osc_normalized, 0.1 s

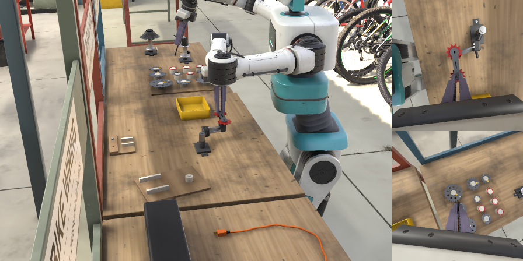R 526 -443 215, 32 -13 -94, -35 -94 2, 4. L 336 73 93, 0 0 -100, 98 22 0, 9. Base. Camera 346 1775 799, 4 -91 -42, -100 -4 -2

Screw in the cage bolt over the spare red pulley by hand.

[0.000, 0.000, 0.000, 0.000, 0.000, 0.000, 0.99, 0.000, 0.000, 0.000, 0.000, 0.000, 0.000, 0.63, 0.000, 0.000, 0.000]
